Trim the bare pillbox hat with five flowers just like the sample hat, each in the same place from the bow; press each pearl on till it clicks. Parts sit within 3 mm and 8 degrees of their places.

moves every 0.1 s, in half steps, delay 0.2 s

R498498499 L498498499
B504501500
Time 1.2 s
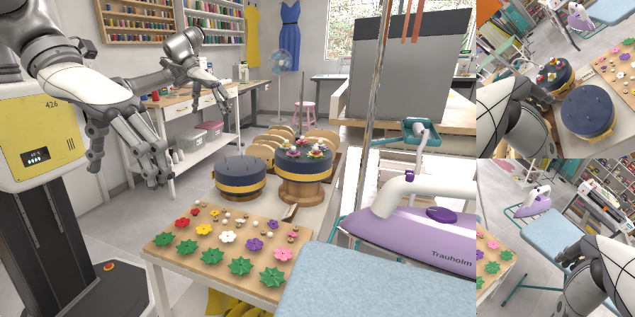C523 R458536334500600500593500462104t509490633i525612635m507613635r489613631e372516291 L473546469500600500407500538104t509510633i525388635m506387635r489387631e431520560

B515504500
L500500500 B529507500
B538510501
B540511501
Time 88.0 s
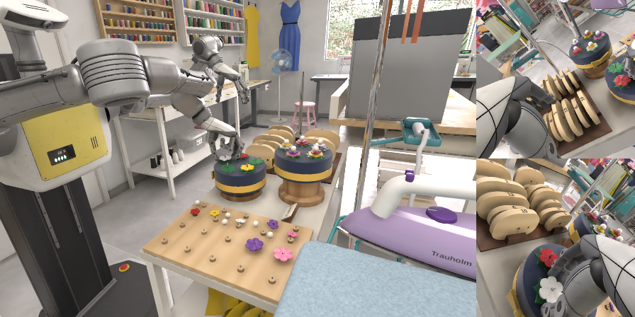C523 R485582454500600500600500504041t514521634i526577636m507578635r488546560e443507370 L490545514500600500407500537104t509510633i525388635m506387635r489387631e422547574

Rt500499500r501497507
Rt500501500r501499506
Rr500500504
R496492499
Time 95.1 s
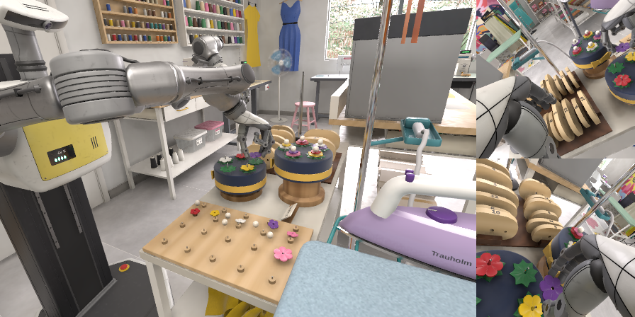C523 R510573443499600499589501545034t514525634i526576635m506575635r489547560e443513357 L490545515500600500407500537104t509510633i525388635m506387635r489387631e422547574

R500512523502482499500t499512497
R500512508502490499500t498512497
R498510501t498511497
R498506499t498511497i498492498
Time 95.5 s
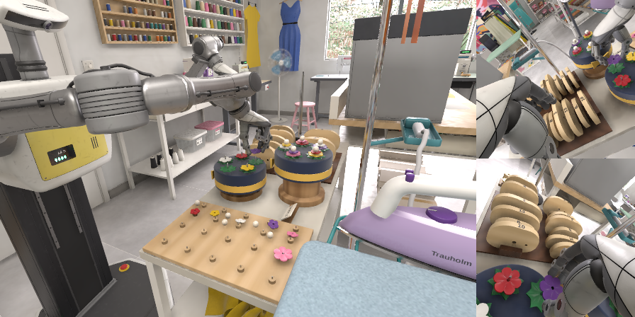C523 R510576449499600500582501557034t515526634i527576635m506575635r489547560e444518361 L490545514500600500407500537104t509510633i525388635m506387635r489387631e422547574

Rt498511497
R496500499500500500500t498511498m501497499
R496498499t498512498
Rt498512498
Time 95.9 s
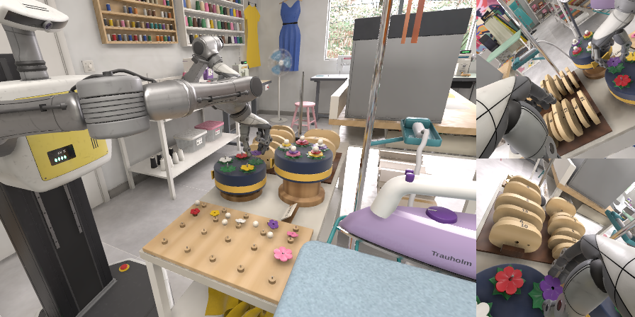C523 R510577450500600500582500557034t514525634i526576635m506574635r489547560e444519361 L490545514500600500407500538104t509510633i525388635m506387635r489387631e421547574

R499498498500502500500t498512497
R497502497500504500500t498512497
R497504497500506500500t498512497
R496506499t498512498
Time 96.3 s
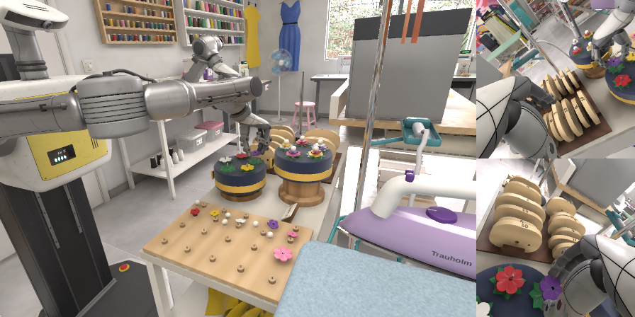C523 R510577449500600500582500557034t514525634i526576635m507575635r489547560e444519361 L490545514500600500407500537104t509510633i525388635m506387635r489387631e422547574

R498508499t498512498i499493499m500496499
R498508499t498512498
R498508499t498512497
R496508499t498512497
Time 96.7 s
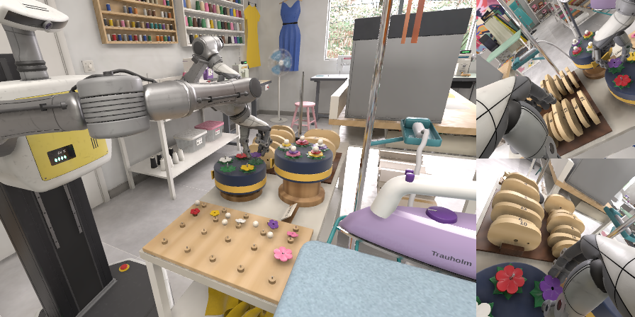C523 R510579449499600500584500555034t514525634i526576635m507576635r489547560e444520361 L490545514500600500407500537104t509510633i525388635m506387635r489387631e422547574

R496508499t498512497
R496508499t498512497
R498506499t497512497
Rt497512497i499493498
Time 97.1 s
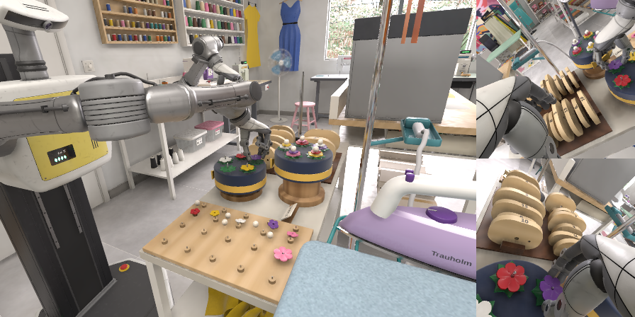C523 R510581449500600500584500555034t514525634i526576635m507576635r489547560e444521361 L490545514500600500407500537104t509510633i525388635m506387635r489387631e422547574

Rt497512497
R496498499t497512497
Rt497512498
Rt497512498
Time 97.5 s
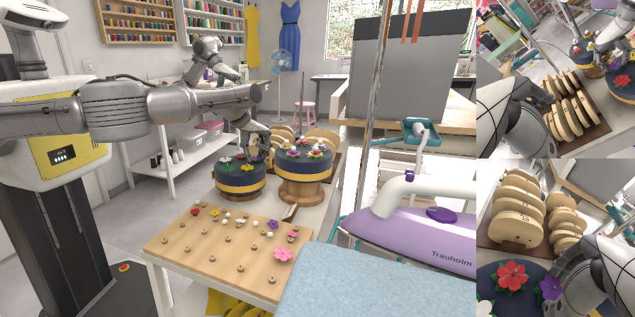C523 R510582449499600500584500555034t514525634i526576635m507576635r489547560e444521361 L490545514500600500407500538104t509510633i525388635m506387635r489387631e422547574

Rt498509498i499495499m500497499
Rt499503499i500498500m500499500
Rt500500499i500501500m500501500
Rt500499500
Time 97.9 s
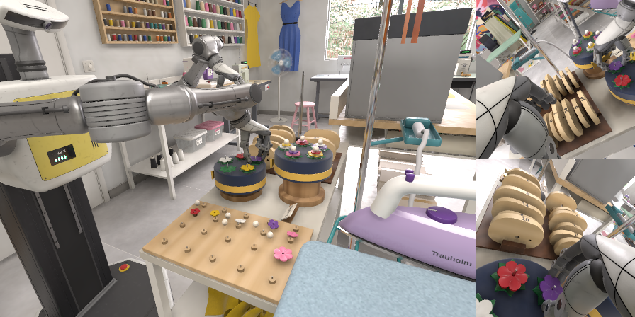C523 R510582449500600500584500555035t514525634i526576635m507576635r489547560e444521361 L490545514500600500407500538104t509510633i525388635m506387635r489387631e422547574

Ri500501500m500501500
Rt500499500i500501500m500501500
Rt500498500i500503500m500503500
Rt499495500i500506500m500506500r500499503
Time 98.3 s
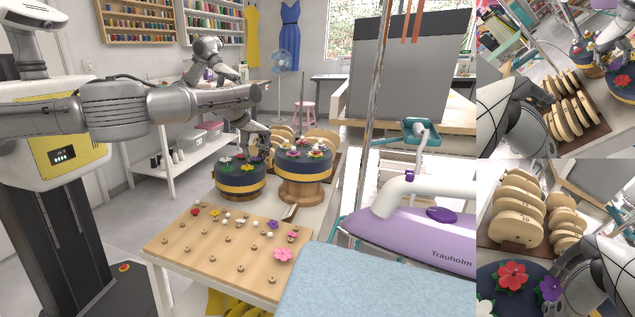C523 R510582449500600500584500555038t514523634i526577635m507577635r489547560e444521361 L490545514500600500407500537104t509510633i525388635m506387635r489387631e422547574

Rr500499506
Ri499503500r500499506
Ri499501500r500499506
Rr500498505
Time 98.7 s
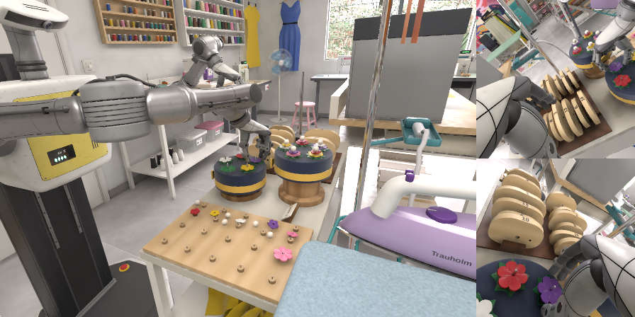C523 R510582449499600500584500555048t513519634i526583635m507583635r489546565e444521361 L490545514500600500407500537104t509510633i525388635m506387635r489387631e422547574

R496496499r500498504
R496488499
R499476498
R498462491500504500500
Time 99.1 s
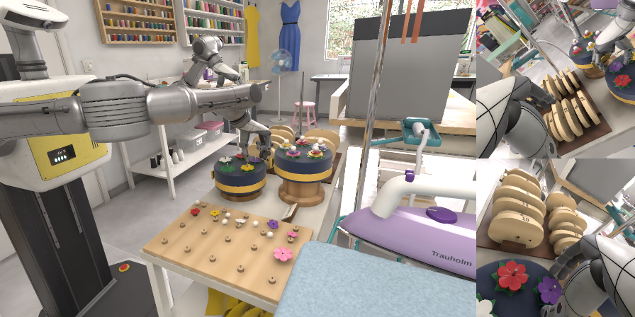C523 R510582449499600500584500555049t513518634i525583635m507583635r489543571e444521361 L490545514500600500407500537104t509510633i525388635m506387635r489387631e422547574

R500450479500510500500
R502446452500514500500
R504450428500518500500
R507464406500520500500
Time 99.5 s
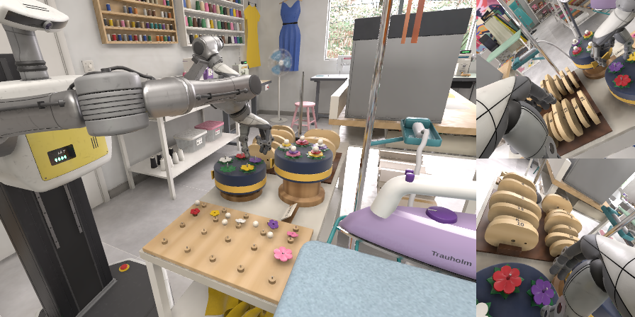C523 R511574447500600500586500551049t513518634i525583635m507583635r489543571e443515358 L490545515500600500407500538104t509510633i525388635m506387635r489387631e422547574

R507476398500522500500
R507490392500522500500
R507496392500520500500
R509504392498520501500
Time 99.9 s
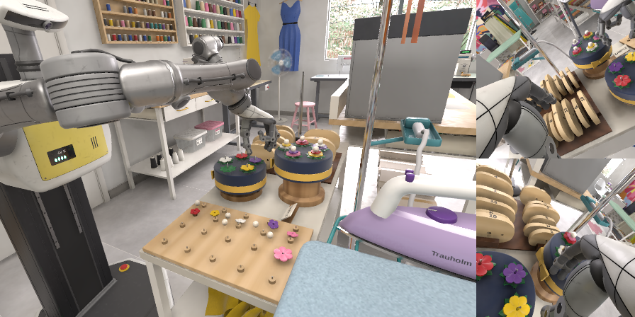C523 R513568428500600501592500538049t513518634i525583635m507583635r489543571e439510344 L490545514500600500407500538104t509510633i525388635m506387635r489387631e421547574

R508510394498518501500
R508518394499518502500
R506522393500520500500
R506526395500520500500
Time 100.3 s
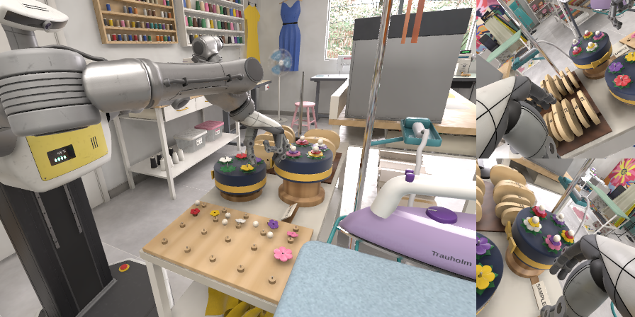C523 R515569406500600500597500525049t513518634i525583635m507583635r489543571e434510331 L490545514500600500407500538104t509510633i525388635m506387635r489387631e421547574

R507530400498518499500
R509540400498518499500
R507548404500520500500
R506556410500520500500
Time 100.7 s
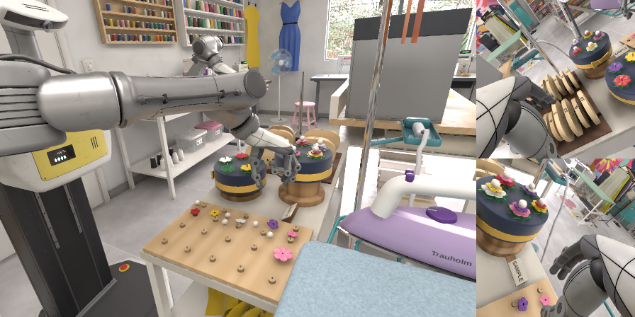C523 R517576385500600500599500512049t513518634i525583635m507583635r489543571e429514321 L490545514500600500407500538104t509510633i525388635m506387635r489387631e421547574

R505564418500518500500
R502566436498516499500
R500562458500512500500
R500550479500508500500
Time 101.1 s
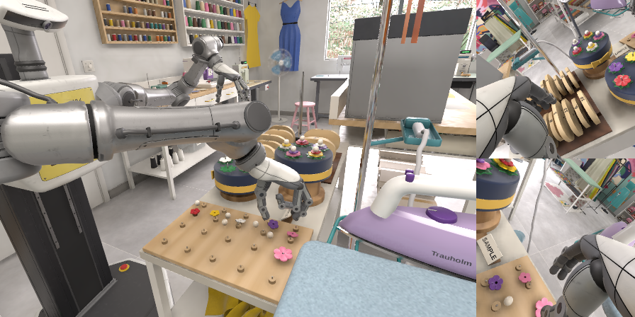C523 R520588367499600500600501499049t513518634i525583635m507583635r489543571e426520315 L490545514500600500407500538104t509510633i525388635m506387635r489387631e421547574

R499540489500506500500
R497524497
R496512499
hold
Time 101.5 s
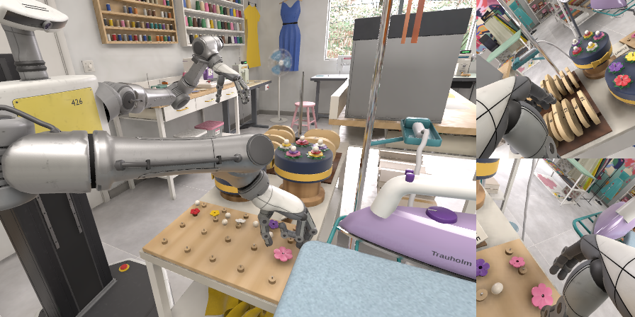C523 R520598363499600501600501493049t513518634i525583635m507583635r489543571e426525315 L490545514500600500407500537104t509510633i525388635m506387635r489387631e421547574

R498500499
hold
hold
R496506499
R496516501
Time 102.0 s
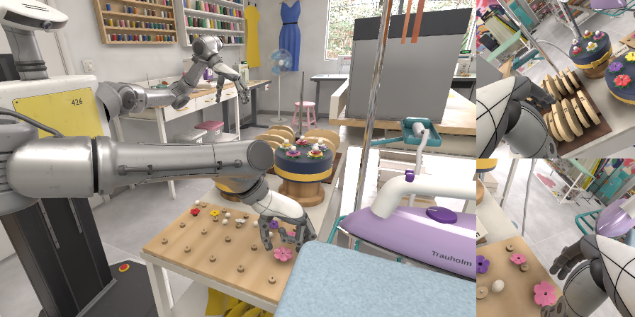C523 R520599363499600500600501493049t513518634i525583635m507583635r489543571e426525315 L490545514500600500407500538104t509510633i525388635m506387635r489387631e421547574

R496522501
R498522499
R498516499
R498510499
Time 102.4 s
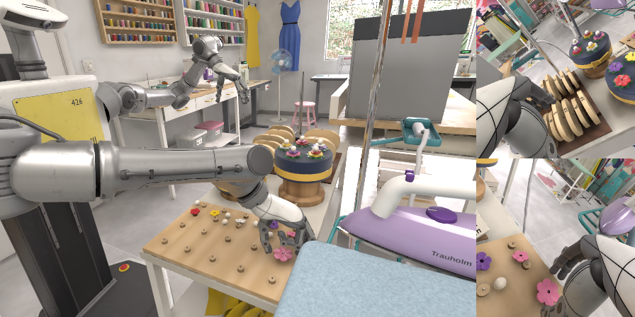C523 R520603363499600500600501493049t513518634i525583635m507583635r489543571e426527316 L490545514500600500407500538104t509510633i525388635m506387635r489387631e421547574

hold
R496500499
hold
hold
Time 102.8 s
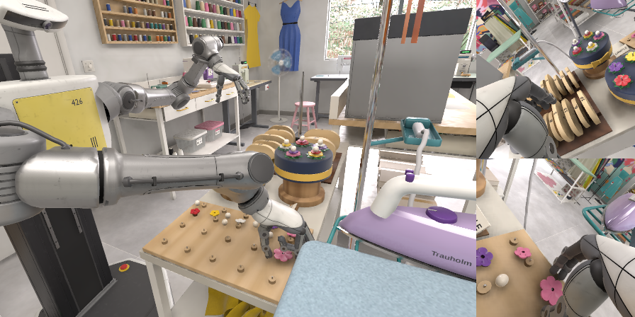C523 R520605363499600500600501493049t513518634i525583635m507583635r489543571e426528316 L490545514500600500407500538104t509510633i525388635m506387635r489387631e421547574

Rt500502500i500499500m500498500
Rt501505500i500495500m500495500
hold
Rt501504500i500495500m500495500
Rt501504500i500495500m500495500
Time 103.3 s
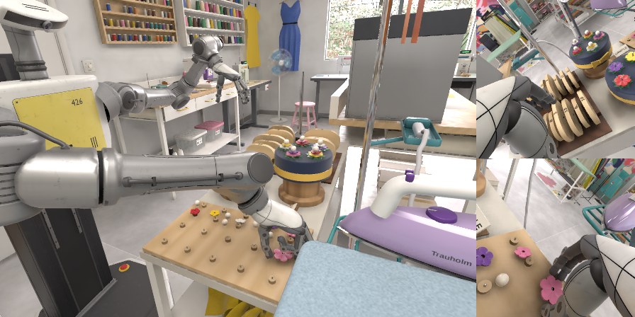C523 R520605363499600500600501493041t514522634i525579635m507579635r489543571e426528316 L490545514500600500407500537104t509510633i525388635m506387635r489387631e421547574

Rm500495500
Rt500499500i500498500m500499500
Rt500505499m500498499
Rt501510498i500497499m500497498r500501497
Rt501514497i499495499m500495498r500500497
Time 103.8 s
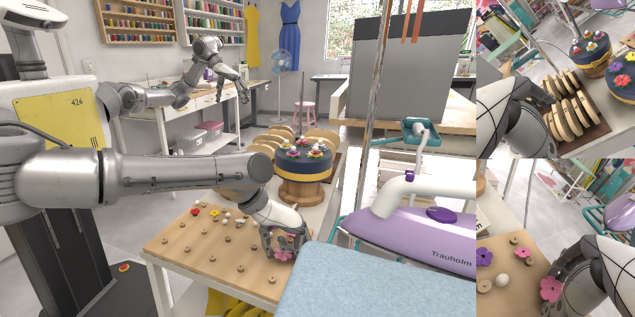C523 R520605363499600500600501493037t514522634i526576635m507576635r489543571e426528316 L490545514500600500407500537104t509510633i525388635m506387635r489387631e421547574

R498496499t501513498r500500497
R498488499t501512498i499493499m499494499r500500497
R498476501t501511498r500500497
R493460510t500511498r500500497
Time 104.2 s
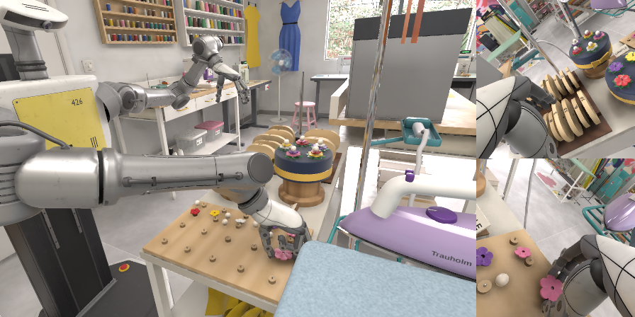C523 R520605363499600500600501493035t514525634i525576635m507576635r489543568e426528316 L490545514500600500407500538104t509510633i525388635m506387635r489387631e421547574

R486448525500502500500t500512498m500494498r500501497
R477442550500504500500t500512498r500501497
R469444570500506500500t500512497r500501497
R462450587t500512497r500501498
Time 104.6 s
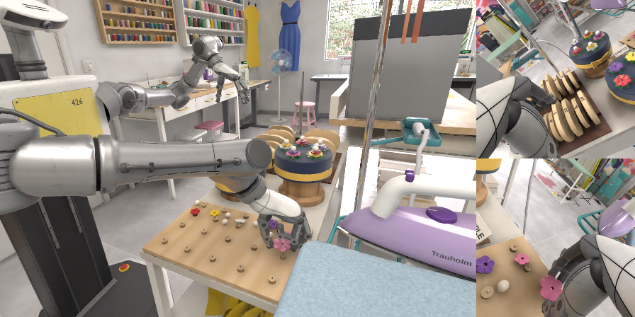C523 R518597366499600500600501492034t514525634i526576636m506575635r489544564e427521316 L490545514500600500407500538104t509510633i525388635m506387635r489387631e421547574

R457454596500504500500t500512497r500501498
R455458602500504500500t500512497r500501499
R455462602500504500500t500512497r500501499
R455466603499504502500t500512498
